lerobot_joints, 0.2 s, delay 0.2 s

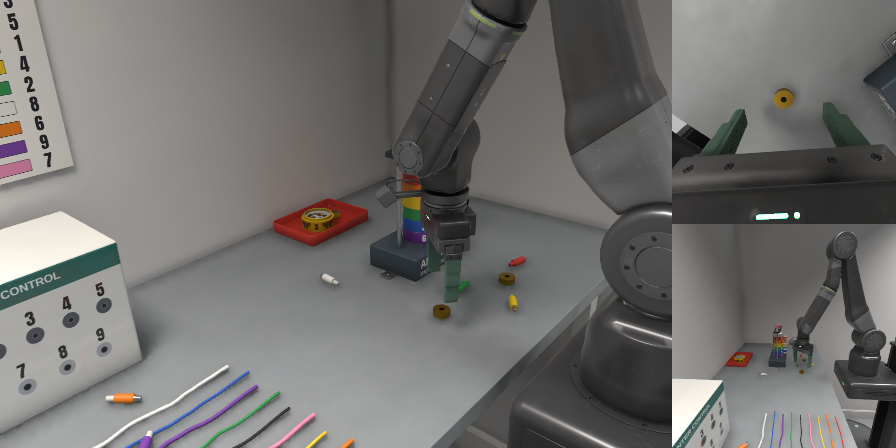R joints -4 31 120 0 29 -46, 376 -44 870, 1 0 -100, 76 -65 0, 87. Torso joints 459. Base. Camera -73 635 1323, 65 -65 -40, -72 -69 -5
{"j1.pos": -3.9, "j2.pos": 31.2, "j3.pos": 119.9, "j4.pos": 0.2, "j5.pos": 28.6, "j6.pos": -46.1, "grip.pos": 79, "t1.pos": 458.9, "forward.pos": 0.0, "left.pos": 0.0, "turn_left.pos": 0.0}

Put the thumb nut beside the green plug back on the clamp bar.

{"j1.pos": -3.8, "j2.pos": 33.1, "j3.pos": 120.1, "j4.pos": 0.2, "j5.pos": 26.5, "j6.pos": -46.2, "grip.pos": 42, "t1.pos": 458.8, "forward.pos": -0.1, "left.pos": 0.0, "turn_left.pos": 0.0}
